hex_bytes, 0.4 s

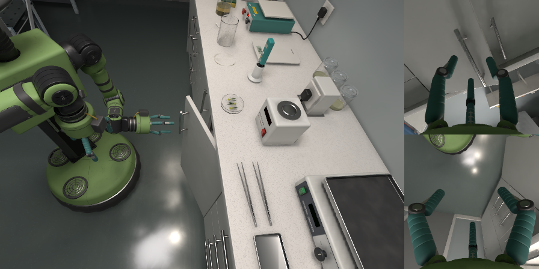R -254 554 297, 0 100 0, 64 0 77, 102. L -56 758 523, 94 24 25, -26 0 97, 62. Camera 1514, 10 84 53, 99 -12 0

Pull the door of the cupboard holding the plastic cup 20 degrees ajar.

8007FF80080080080000180C80D7D4800800800652
